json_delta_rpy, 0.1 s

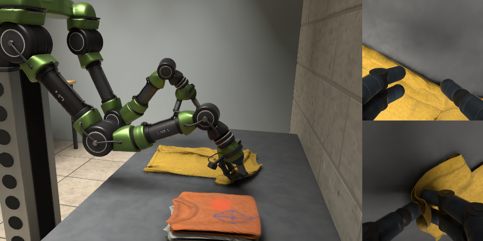R 747 -208 838, 19 43 -88, -74 65 16, 0, tips 0 -6 143, 12 6 145, -12 6 146. L 560 136 932, 10 -1 -99, 94 33 9, 39, tips 0 29 146, 12 -27 147, -12 -27 147. Base. Camera 677 -1136 1268, -11 96 -26, 99 12 1

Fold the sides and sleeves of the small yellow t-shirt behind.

{"right": {"position": {"x": 0.4, "y": 3.9, "z": 7.4}, "rotation": {"roll": -0.4, "pitch": 0.0, "yaw": -0.6}}, "left": {"position": {"x": -5.5, "y": 0.6, "z": -0.5}, "rotation": {"roll": -0.8, "pitch": -0.6, "yaw": 2.6}}}
